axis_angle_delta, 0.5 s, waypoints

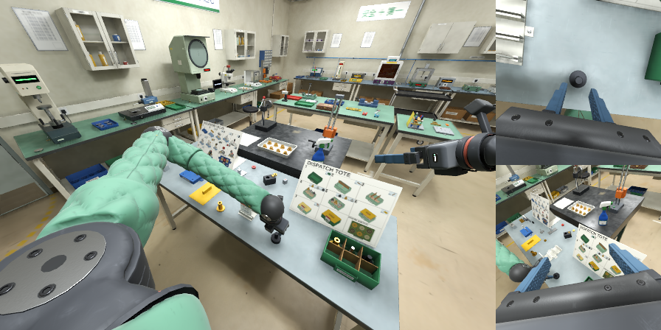R 673 -61 526, 56 63 -54, 76 -65 4, 110. L 561 204 102, 29 -2 -96, -8 -100 0, 42. Base. Camera 136 52 758, 67 47 -57, 57 -82 0

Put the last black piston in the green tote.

right position: 0.0 0.0 0.0; rotation: 0.56 -0.82 0.12 0.1
left position: 1.7 -0.2 -5.6
base: 0.0 0.0 0.0
